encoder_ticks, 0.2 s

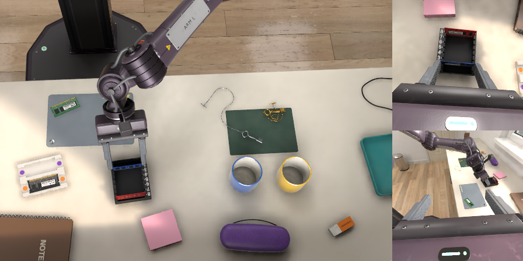R joints -25 63 42 133 -68 40 -130, 351 -183 294, 15 90 -40, 99 -13 8, 110. L joints 41 31 -51 90 -51 -61 -75, 609 137 35, 57 5 -82, 10 -100 0, 67. Torso joints 771. Camera 1026 187 1233, -37 9 -92, 8 99 7
1767,2762,2527,3565,1277,2503,572,110,2510,2406,1469,3074,1471,1352,1191,67,771

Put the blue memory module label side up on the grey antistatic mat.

1767,2762,2527,3565,1277,2503,572,110,2510,2404,1473,3075,1464,1350,1194,64,771
